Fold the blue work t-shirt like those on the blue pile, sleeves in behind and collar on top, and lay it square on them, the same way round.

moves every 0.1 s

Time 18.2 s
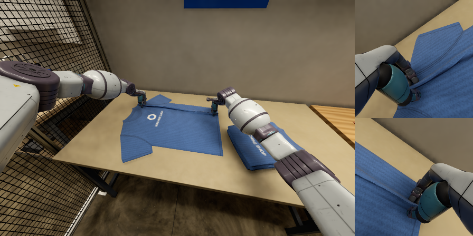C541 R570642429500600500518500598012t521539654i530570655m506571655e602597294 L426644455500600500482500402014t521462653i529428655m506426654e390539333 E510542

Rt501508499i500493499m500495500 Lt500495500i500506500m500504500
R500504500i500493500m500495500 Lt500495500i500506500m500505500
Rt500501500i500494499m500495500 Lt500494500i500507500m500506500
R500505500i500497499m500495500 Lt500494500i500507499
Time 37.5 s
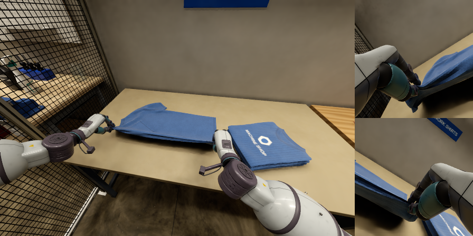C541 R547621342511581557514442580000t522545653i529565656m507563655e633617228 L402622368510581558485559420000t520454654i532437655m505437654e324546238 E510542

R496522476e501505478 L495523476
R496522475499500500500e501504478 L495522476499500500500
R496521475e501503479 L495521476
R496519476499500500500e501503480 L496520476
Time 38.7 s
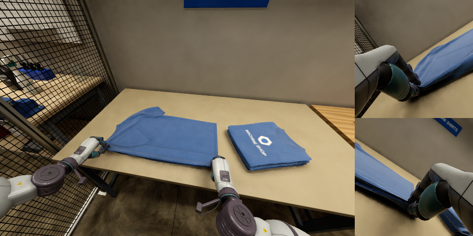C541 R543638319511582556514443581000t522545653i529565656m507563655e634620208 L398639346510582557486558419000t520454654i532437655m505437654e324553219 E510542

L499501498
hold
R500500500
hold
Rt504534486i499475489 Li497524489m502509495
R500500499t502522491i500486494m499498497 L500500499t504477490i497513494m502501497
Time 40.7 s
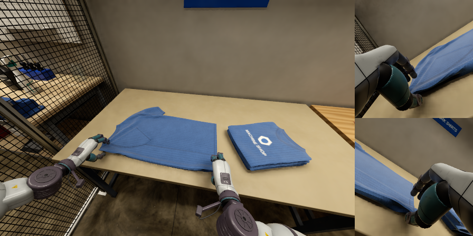C541 R543637317511582556514443581045t521526653i530591655m506591654e634620207 L398638344510582556485557419045t521475653i530410655m506409655e324553216 E510542

R500493501e484511479 L498495498e508525472
R500483502501500501500e465519457 L499484500e517545454
R500474500e452520448 L501474501501500500500e522546454
R500470500502501500500e448513452 L501469501e521531466
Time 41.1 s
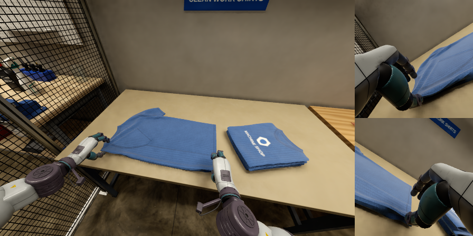C541 R543635320510582557515443581045t521526653i530591655m506591654e622630196 L398636347510582557485558420045t521475653i530410655m506409655e330572204 E510542

R501475501501501499500e448507457 L501475500e517517476
R501479501e447502459 L500479500e515510482
R500484499e443500458 L500483500e515509485
R500491497500500500500e439499458 L499490498e516511486
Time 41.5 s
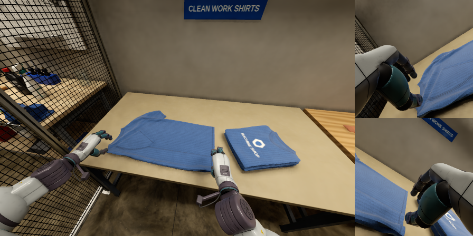C541 R544636324510582557515442580045t521526653i530591655m506591654e601642183 L399637351510581557485558420045t521475653i530410655m506409655e337587199 E510542

R500500497e445504466 L499500496499500500500e514512489
Re467505481 Le507508494
R500502500500501500500
hold
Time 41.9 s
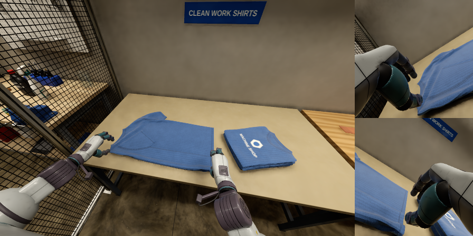C541 R545641326510582556515443581045t521526654i530591655m506591654e587648177 L399642353510582557485558420045t521475653i530410655m506409655e342596199 E510542

hold
R500499501500500500500t500504500i500497500m500498500 L502499501t500498500i500502500m500503500
R500499503t500502500i500499500m500501500 L504498502t500497500m500501500
R501499506499500500500t501508499i500495499m500498500 L509498505499500500500t501489498i500507499m500503499
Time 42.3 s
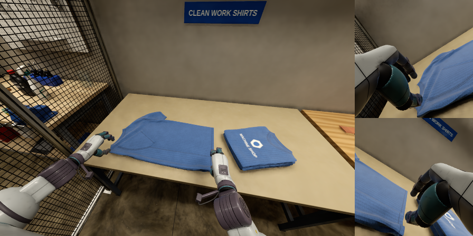C541 R545641327511582556515443581041t521528654i530589655m506590654e587648178 L400642353510582557485557420041t521473653i530411655m506411655e341596200 E510542

R502498509t500502500i500498500m500499500 L513497508t500498500i500501500m500502500
R503497513498500501500i500499500m500499500 L518496510499500500500t500495499i500503499m500503499
R503497516498500501500t500506499i500496500m500498500 L522495512499500500500t499504501i500498501m500500501
R504497519497499500500t500499500i500499500m500497500 L526495516
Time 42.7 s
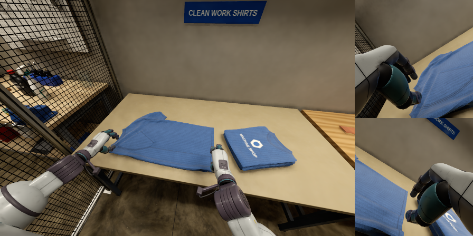C541 R546640332510584554516445582035t522532653i530586655m506589654e587650185 L407640357510583555485556419034t522468652i530415654m506413654e341599207 E510542

R504496522497499500500 L529495520498501500500
R505496527496500501500i500502500e507503537 L532494525
R506497530496500501500 L534494530498500500500
R506498531495500501500 L532496534498500500500
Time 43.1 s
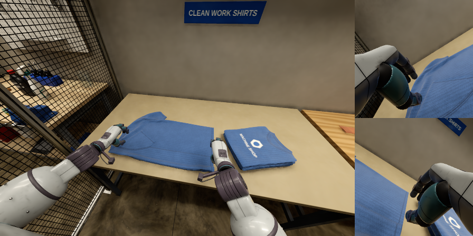C541 R548639342510586549516450585036t521530653i530586654m506586654e590651200 L421638367510584553485554417038t521471653i530413655m506412655e342604224 E510542

R506498531495500501500 L529497536497500500500e513517550
R506498531495499502500 L525498539496500500500e523527546
R507499531494499502500 L524499541495500500500e533536544
R507500532494500501500 L524500544495501500500e533529548
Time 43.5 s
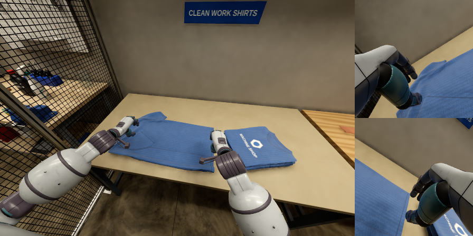C541 R551639355508590542516457589036t521530653i530586654m506586654e591651216 L432638383509587548485549414038t521471653i530413655m506412655e352615245 E510542

R507500533494500501500 L524499548495501501500
R506500533494500502500 L522499550495500501500
R507502533493500502500 L521501549495500500500
R507502533493500501500 L520501548495500500500
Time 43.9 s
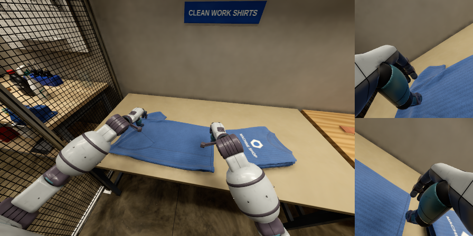C541 R553639368506594533517466593036t521530653i530586654m506586654e590649233 L442638403508591541484542411038t521471653i530413655m506412655e364620267 E510542

R507501532494500501500e501490537 L518501547495500500500
R506502532494500502500e501489535 L517502547493500501500
R507504533493499502500 L516504548491500501500
R507505535492499502500 L514505550490500502500
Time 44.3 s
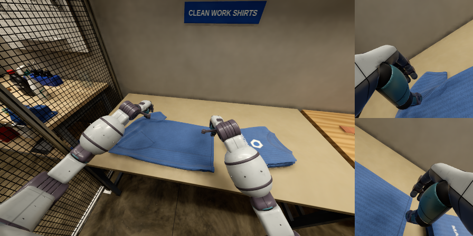C541 R556641382504597523517476596036t521530653i530586654m506586654e590644248 L450639423506595531483532407038t521471653i530413655m506412655e377619289 E510542

R508508535492500501500 L513509550489500502500
R507509534493500501500 L511510548489500501500
R506511530493500502500 L510512545489500501500
R505512525493500502500 L507514537490499502500
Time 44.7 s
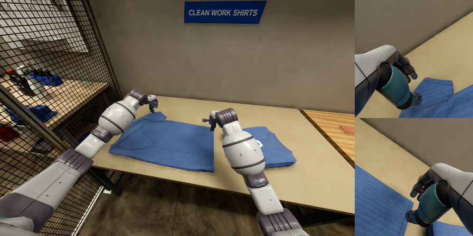C541 R559645395502599511518488598036t521530653i530586654m506586654e587638263 L454644442503599515482515403038t521471653i530413655m506412655e394612309 E510542

R503513519493500501500 L506516528491499502500
R502514513495500501500 L503518519493500501500
R502515509497500501500 L501518513495500501500
R501516506498500500500 L500518507497500501500
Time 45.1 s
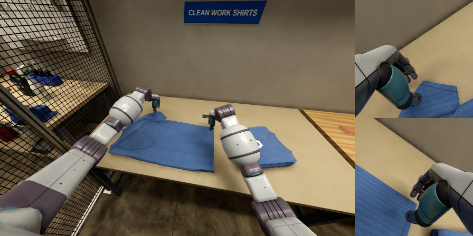C541 R560651401500600503518497598036t521530653i530586654m506586654e585635269 L456651451501600503482503402038t521471653i530413655m506412655e405607319 E510542

R500515504499500500500 L501516505498500500500
R500513502499500500500 L501515503
R501511501499500500500 L500512502499499501500
R500507501 L500509501499500501500
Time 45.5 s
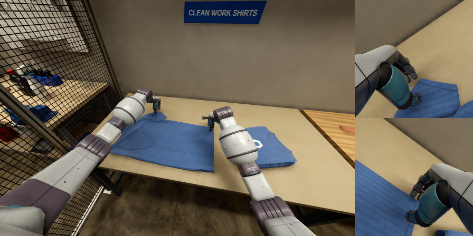C541 R561657403500600501518499598036t521530653i530586654m506586654e584635270 L456657453500600500482500402038t521471653i530413655m506412655e409607321 E510542

R500505500 L501505500
L500503500500500500500
hold
hold
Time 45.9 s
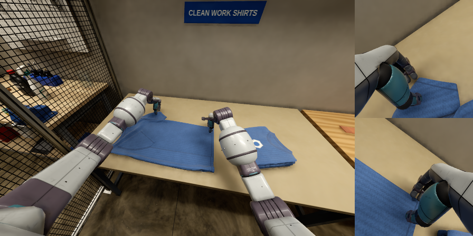C541 R561658403500600501518499598036t521530653i530586654m506586654e584636270 L456658453500600500482500402038t521471653i530413655m506412655e410607321 E510542

hold
R500502500499500500500 L501501497
R500503499 L502502494
R500503499 L502504493
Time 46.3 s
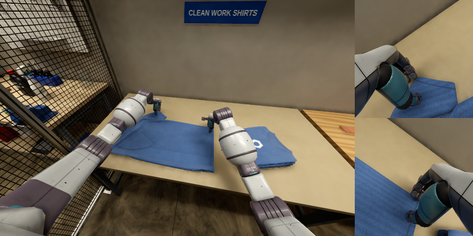C541 R561659402500600500518500598036t521530653i530586654m506586654e584636270 L457659451500600500482500402038t521471653i530413655m506412655e409608320 E510542

R500503498500501501500 L502504493
R500503499 L503503493e495501497
R499503499 L503503494
hold
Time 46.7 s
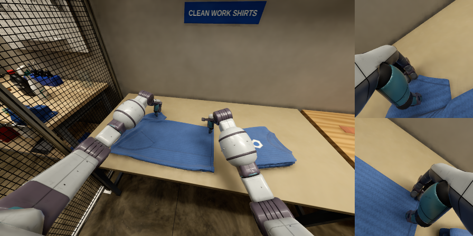C541 R560660402499600500519500598036t521530653i530586654m506586654e584636269 L458660449500600500482500402038t521471653i530413655m506412655e407609319 E510542

hold
R501500500 L500500500
hold
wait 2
R500501500 L499501500
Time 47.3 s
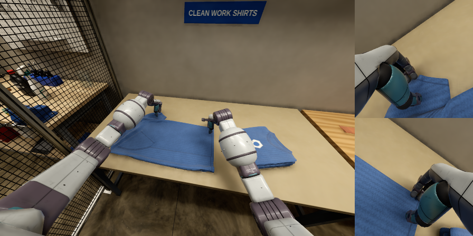C541 R561661402499600500519500598036t521530653i530586654m506586654e584636269 L458660449500600500482500402038t521471653i530413655m506412655e407609318 E510542

R500502500 L499502500
R500503500 L500503500
R499503500 L501503500
R500504500 L500504500
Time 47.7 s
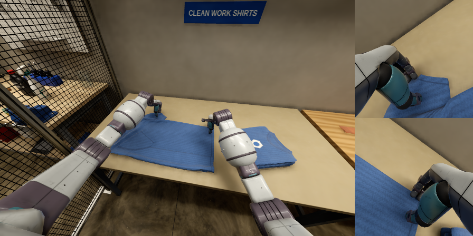C541 R560662402499600500519500598036t521530653i530586654m506586654e583637269 L458661449500600500482500402038t521471653i530413655m506412655e407609318 E510542

R500504500 L500504500
R500503500 L500504500
R500504500 L500504500
L500504500
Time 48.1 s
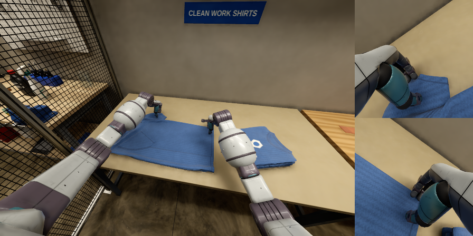C541 R560663402499600500519500598036t521530653i530586654m506586654e583637269 L458663449500600500482500402038t521471653i530413655m506412655e408610318 E510542

Li500500499
L500504500
R500504501m500500501 L500504500
L500504500t501500500i501500500
hold
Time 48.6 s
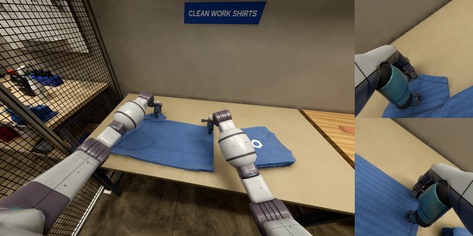C541 R561663403499600500519500598036t521530653i530586654m506586655e583637269 L458663449500600500482500402038t521471653i530413654m506412655e408610318 E510542

R500505500
Li500500501
Ri500500501m499501501 Lt501501500
R500504500t500504500i500497500m500496500 L500504500t500497500i500501500m500505499
R500504499t500505500i500495500m500495500 L500504499t500495500i500504500m500506499
R500504498499500500500t500505500i500494500m500494500 L500504498i500505500m500506500
R500504498t500505500i500495500m500495500 L499504498t500496500m500505500
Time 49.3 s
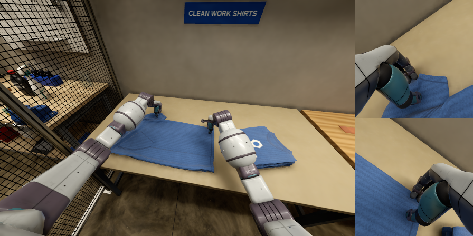C541 R560662402499600500519500598028t521533653i530582655m506581655e583637269 L458663449500600500482501402030t521467653i530416654m506418654e407610318 E510542

R500504498t500505500i500495500m500495500 L499504498t500496500i500505500m500505500
R500504498t500505500i500494500m500495500 L499504498t500496500i500504500m500505500
R500504498t500505500i500495500m500495500 L499504498t500496500i500504500m500505500
R500504498t500505500i500494500m500495500 L499504498t500496500i500504500m500505500
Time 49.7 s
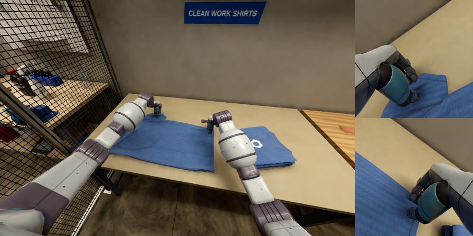C541 R560662401499600500519500598016t521538654i530575655m506574654e583637268 L458663448500600500482500402021t521463653i530421654m506423655e406611317 E510542

R500505497t500506500i500494500m500495500 L499504498t500496500i500504500m500506500
R500505497t500506500i500494500m500495500 L499504498t500496500i500504500m500506500
Rt500506500i500494500m500495500 L500504498t500495500i500504500m500506500
Rt500506500i500494500m500495500 Lt500495500i500504500m500506499
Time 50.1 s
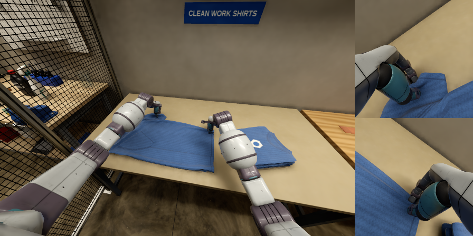C541 R560662400499600500519500598004t522544654i530568655m506568655e584638267 L458663447500600500482500402010t522459653i530427654m506430655e406611317 E510542

R500504500t500507499i500494499m500495500 L500505500t500495500i500504500m500506499
R500505500t500508499i500493499m500494500 Lt500495500i500504500m500506500
Rt500505498i500497499m500499499 Lt500494500i500505500m500505500
Rt500510497i500494498m500498498 Lt500499499i500505500m500505499
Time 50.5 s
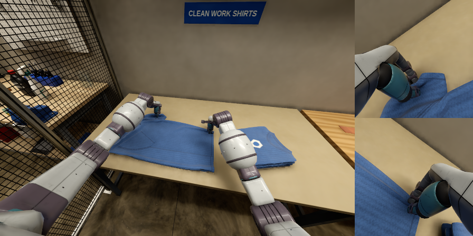C541 R560662400499600500519500598000t522545655i530565655m506564655e584638267 L458663447500600500482500402003t522456654i530431655m506435656e406611317 E510542

Rt501514496i500491497m500496498 Li500506500
L500505500i500507499
Lt500497499m500502499
Lt500492499i500503499m500503499
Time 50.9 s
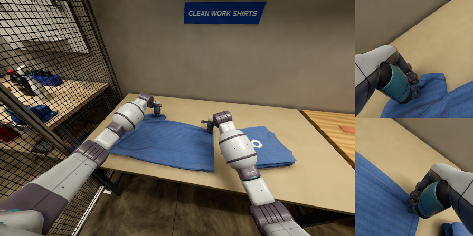C541 R560662400499600500519500598000t522546654i531564655m505562654e584638267 L458663447500600500482500402002t521459654i530435655m505437655e406611317 E510542

Lt501489497i499504497m501504498
Lt501487497i499506497
Lm501505498
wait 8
R500504500t501516495i499490496 L500503500t501485496i500509497m500506497
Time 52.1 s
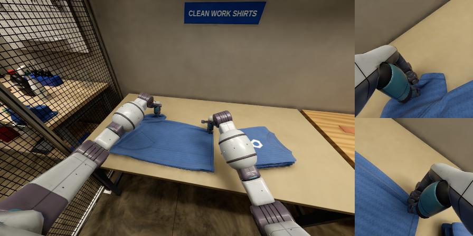C541 R560662400499600500519500598000t522546654i531564655m505562654e584638267 L458663446500600500482500402000t522457654i530435655m506437655e406611317 E510542

R500503500t502526490i498483493m501494497 L500500500t502476491i499515494m500509495
R500501500501500499500t504537484i498476489m501491495 L500495499501500500500t504465485i499522490m501512493
R500498499502500499500 L500490498502500500500m502512493
R500495498503500499500 L499484496503500500500i500523490
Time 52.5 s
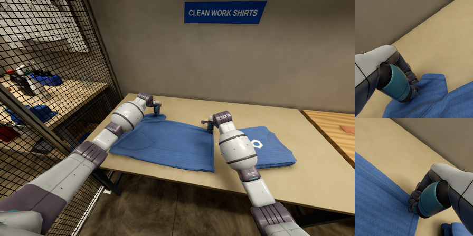C541 R560662399500600501519499598000t521547654i529564655m505561653e584638266 L457660445500600501482501402000t521455653i527435655m506438655e404611315 E510542

R500492497503499500500 L498479494503500500500
R499491496504499500500i500475489 L497477492503500500500
R499491496504500499500t505536484 L497476490503500500500
R499492495504500499500 L497477488504500499500
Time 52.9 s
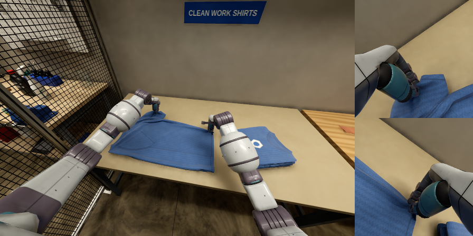C541 R560657398501600507518493598000t521548654i530564655m505561653e585639263 L456649442500600507482507402000t522455653i529435655m508438655e399611313 E510542

R500492495505500499500 L496478487504500499500
R499493494505500499500 L496479485504500499500
R499492493505500499500 L496479482505500499500
R499493492505500499500 L495481479505500499500
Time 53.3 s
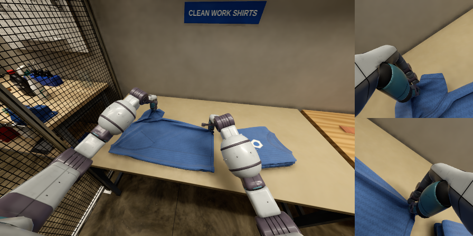C541 R560654396503599515518485597000t521548654i530564655m505561653e586641259 L455640435502599515483515403000t522455653i529435655m508438655e391613307 E510542

R499494491505500499500 L494482477505500499500
R498495492506500499500 L494485477505500499500
R498497492506500499500 L494488476505500499500
R498497491506500499500 L495491475505500499500e477502478
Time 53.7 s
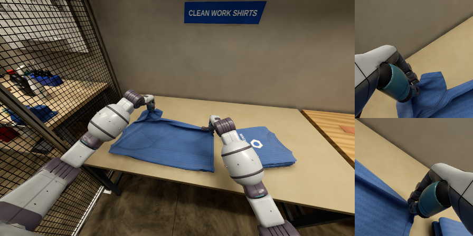C541 R559651393504597523517477596000t521548654i530564655m505561653e587643253 L452633426504597523483523404000t522455653i529435655m508438655e382615298 E510542

R499497491506500499500m502491495 L494492474506501499500
R499498491505500499500 L494493475505501499500
R498498491505500499500 L495495476504500499500
R499500493504500499500 L496497480504500499500
